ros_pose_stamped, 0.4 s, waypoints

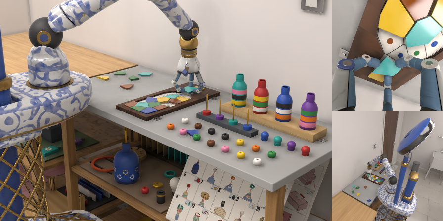R 570 -176 18, 9 5 -99, -9 99 4, 37, tips 0 -27 132, 23 13 132, -23 13 132. Base. Camera -849 -1551 708, 64 68 -36, 73 -69 0
pose: {position: {x: 0.5701, y: -0.1762, z: 0.0185}, orientation: {x: -0.045, y: 0.998, z: 0.024, w: 0.044}}
gripper: {position: 0.0372}
thumb: {thumb_x: 0.0000, thumb_y: -0.0266, thumb_z: 0.1320}
index: {index_x: 0.0229, index_y: 0.0130, index_z: 0.1317}
middle: {middle_x: -0.0233, middle_y: 0.0133, middle_z: 0.1322}
base: {forward: 0.0000, left: 0.0000, turn_left: 0.000}

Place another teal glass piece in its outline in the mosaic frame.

pose: {position: {x: 0.5706, y: -0.1771, z: 0.0160}, orientation: {x: -0.099, y: 0.995, z: 0.011, w: 0.025}}
gripper: {position: 0.0224}
thumb: {thumb_x: 0.0000, thumb_y: -0.0251, thumb_z: 0.1314}
index: {index_x: 0.0207, index_y: 0.0122, index_z: 0.1309}
middle: {middle_x: -0.0198, middle_y: 0.0119, middle_z: 0.1307}
